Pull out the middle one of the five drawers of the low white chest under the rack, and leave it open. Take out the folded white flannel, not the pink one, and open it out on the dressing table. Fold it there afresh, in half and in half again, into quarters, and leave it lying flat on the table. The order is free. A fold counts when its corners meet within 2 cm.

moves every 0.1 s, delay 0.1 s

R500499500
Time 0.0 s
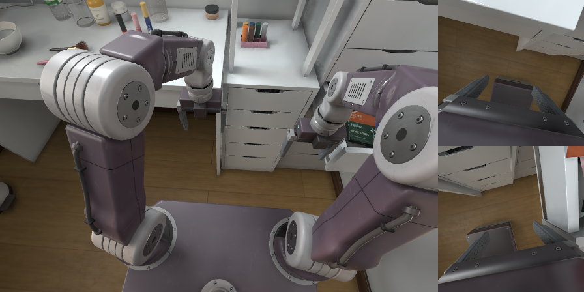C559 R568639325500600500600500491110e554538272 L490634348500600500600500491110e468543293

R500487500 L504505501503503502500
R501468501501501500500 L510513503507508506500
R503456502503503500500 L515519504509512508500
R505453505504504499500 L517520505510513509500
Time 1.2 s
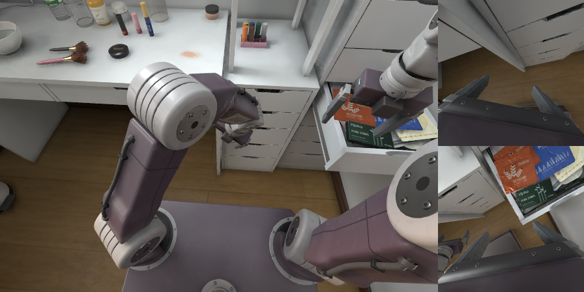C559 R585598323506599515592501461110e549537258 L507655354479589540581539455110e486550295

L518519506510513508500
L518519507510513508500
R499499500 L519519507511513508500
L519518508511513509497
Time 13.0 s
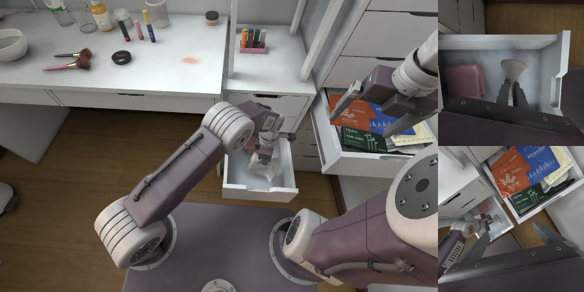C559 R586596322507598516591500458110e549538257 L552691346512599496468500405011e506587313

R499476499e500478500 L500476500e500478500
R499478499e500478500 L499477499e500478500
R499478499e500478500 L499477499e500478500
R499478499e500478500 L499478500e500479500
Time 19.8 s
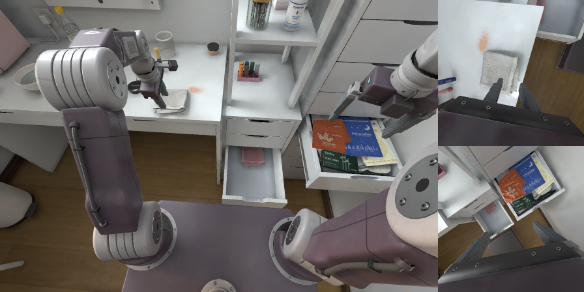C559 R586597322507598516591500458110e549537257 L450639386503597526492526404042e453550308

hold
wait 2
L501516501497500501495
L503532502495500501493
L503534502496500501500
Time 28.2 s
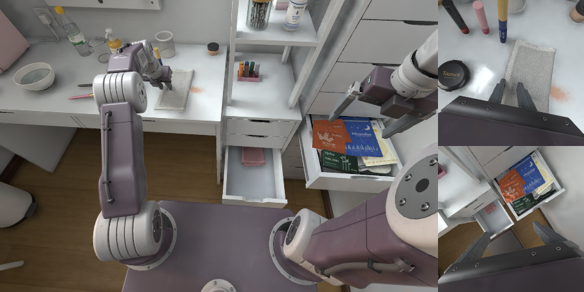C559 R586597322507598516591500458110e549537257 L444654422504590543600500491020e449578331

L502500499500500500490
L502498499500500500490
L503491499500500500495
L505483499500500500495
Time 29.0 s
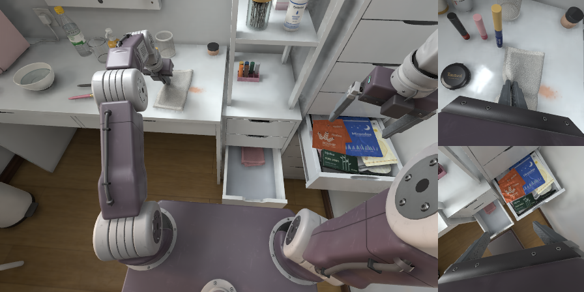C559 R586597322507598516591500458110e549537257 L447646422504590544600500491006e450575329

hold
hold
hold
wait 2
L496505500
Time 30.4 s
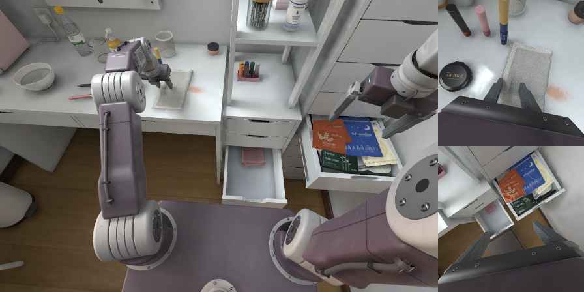C559 R586597322507598516591500458110e549537256 L443652422504590544600500491042e449577330

L500461499
L500469499
L500487499
hold
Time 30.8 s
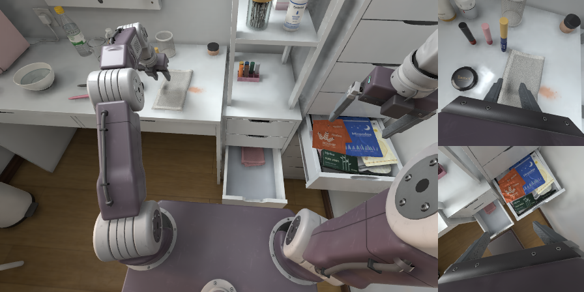C559 R586597322507598516591500458110e549537257 L443641422504590544600500491042e449574329

hold
hold
L497515505503500500497
L494531511505500500500
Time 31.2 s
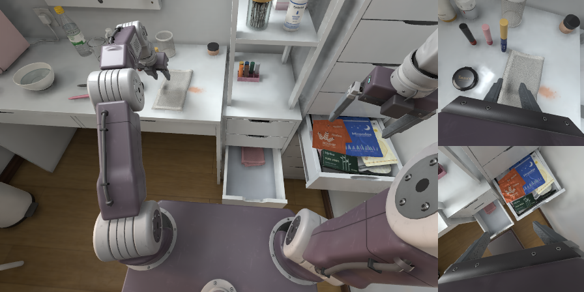C559 R586597322507598516591500458110e549537256 L443641422504590544600500491042e449574329

L495533509504500500500
L498524503502500500491
L501512500
L502503499501500500490
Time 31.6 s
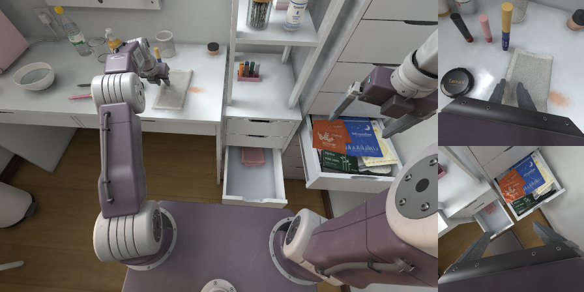C559 R586597322507598516591500458110e549537256 L442653425504588548600500491030e448579331

L502499499
L502499499500500500490
L502500499
L502500499500500500495
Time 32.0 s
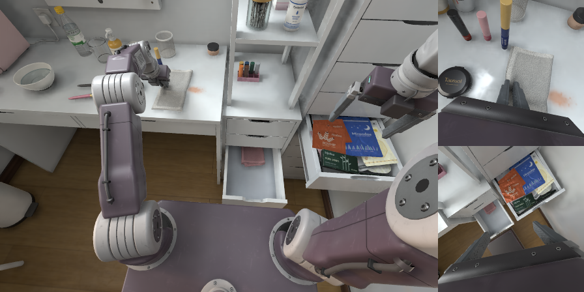C559 R586597322507598516591500458110e549537256 L442654425504587548600500491011e448579331

L502499499500500500495
L502498499
L503491499
L505483499
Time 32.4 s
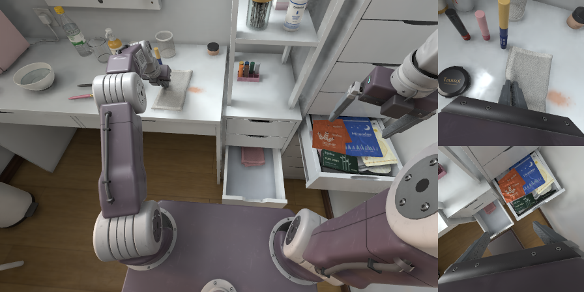C559 R586597322507598516591500458110e549537257 L443654425504588548600500491006e448579331

L506478499
L505479498
L503487499
L501494499
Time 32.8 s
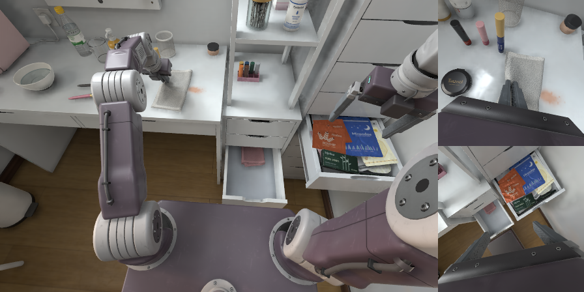C559 R586597322507598516591500458110e549537256 L445646425504588548600501491006e449576330

hold
L500499499
hold
L500501499
L498507499
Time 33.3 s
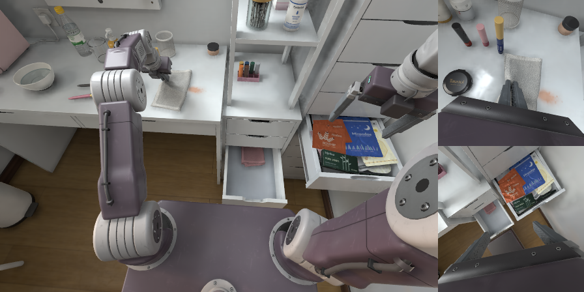C559 R586597322507598516591500458110e549537256 L445645425504588548600500491006e450575330

L496513498
L495516498
L496513498500500500515
L498507498
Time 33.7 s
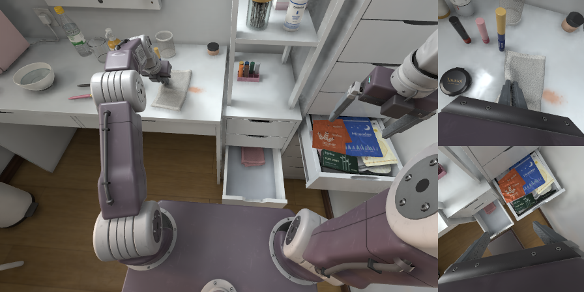C559 R586597322507598516591500458110e549537256 L444650425504588548600500491006e449576330

L499500499500500500525
L500497499
L500490499
L500472499
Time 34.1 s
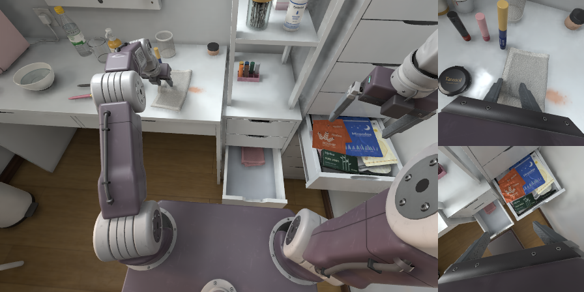C559 R586597322507598516591500458110e549537256 L444652424504588548600500491042e449577330

L500461499
L500472499
L500490499
hold
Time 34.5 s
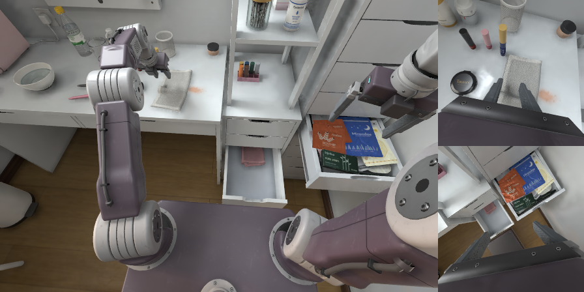C559 R586597322507598516591500458110e549537257 L444640425504588548600500491042e449574329

hold
L502506481496500500483
L503512462492500500467
L503513453490500501500
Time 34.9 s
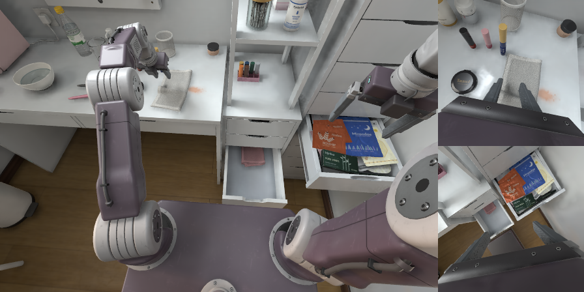C559 R586597322507598516591500458110e549537256 L444641422504589546600500491042e449572327

L503514454490500501469
L503518462491500501500
L502520472493500500500
L501521484
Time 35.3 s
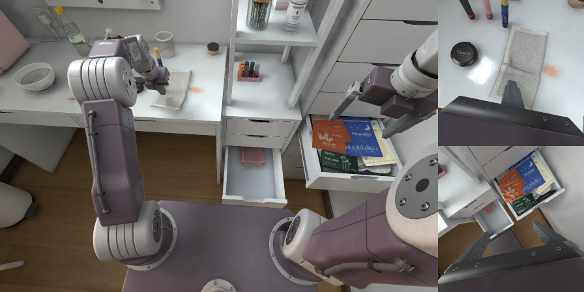C559 R586597322507598516591500458110e549537257 L445648404503594535600500491000e450563321

L500518493498500500500
L502511490
L504504484
L505501480
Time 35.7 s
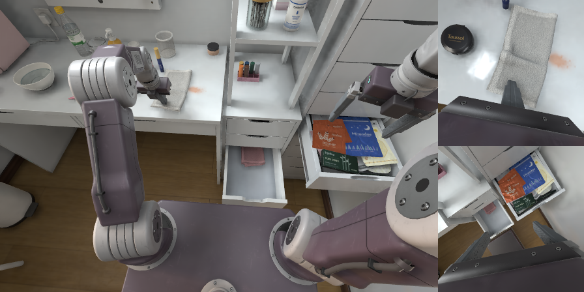C559 R586597322507598516591500458110e549537256 L445655399503595531600500491000e450562321

L504499482500500500510
L502485497500500500508
L500470516501500500517
L496471534503500500500
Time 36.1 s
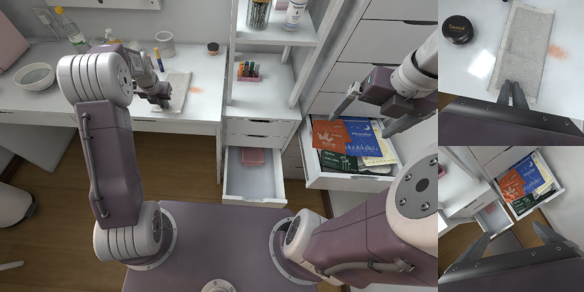C559 R586597322507598516591500458110e549537257 L446653394503595532600500491006e451558317

L494480544505500499534
L492486549506500499500
L492488547507500499500
L495492530505500500500
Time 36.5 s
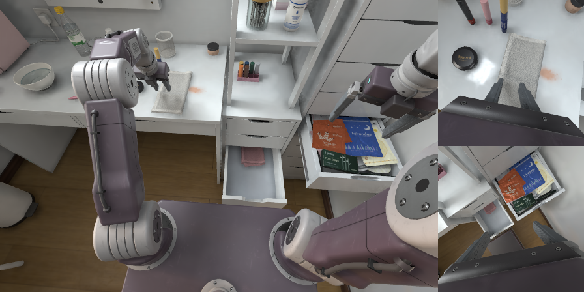C559 R586597322507598516591500458110e549537257 L445643411503593537600500491040e450566324

hold
L500498501
hold
hold
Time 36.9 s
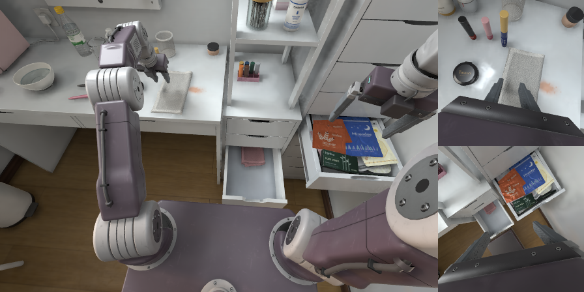C559 R586597322507598516591500458110e549537256 L443642419503592540600500491040e449573328

L495515507503500500500
L491529514505500500500
L492530511504500499500
L497522505503500499490
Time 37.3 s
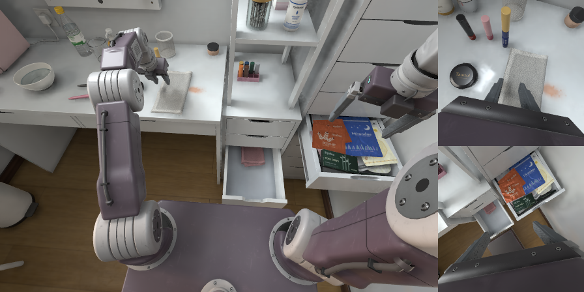C559 R586597322507598516591500458110e549537257 L442648422504590543600500491040e448576330

L500511500
L502503498501500501485
L502499499
L502499499500500500490
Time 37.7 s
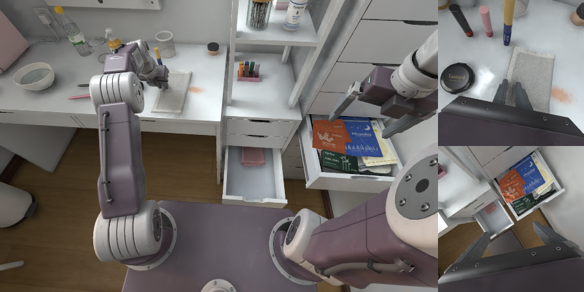C559 R586597322507598516591500458110e549537256 L441654423504589545600500491020e447578331

L502499500
L502499499500500500495
L502499499500500500495
L502499499
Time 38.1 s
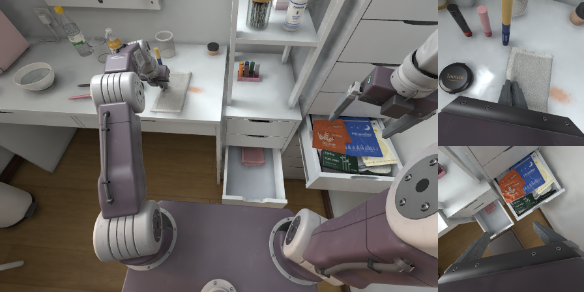C559 R586597322507598516591500458110e549537256 L442654423504589545600500491007e448578331

hold
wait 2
L500499499500500500508
L500498499
hold
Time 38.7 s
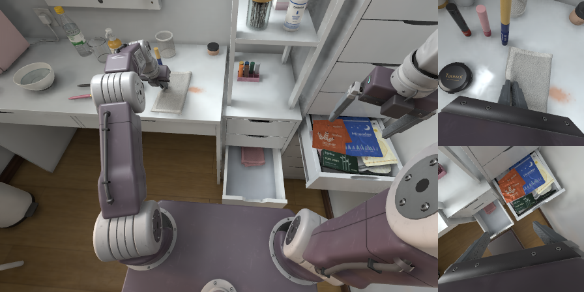C559 R586597322507598516591500458110e549537256 L443654423504589545600500491007e448578331

hold
L500499499500500500516
hold
L499498500
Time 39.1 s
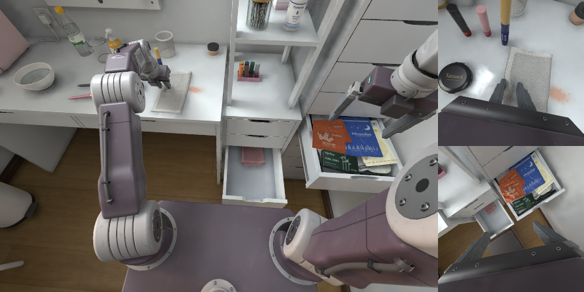C559 R586597322507598516591500458110e549537256 L442654423504589545600500491031e448578331

hold
L500499499
hold
hold
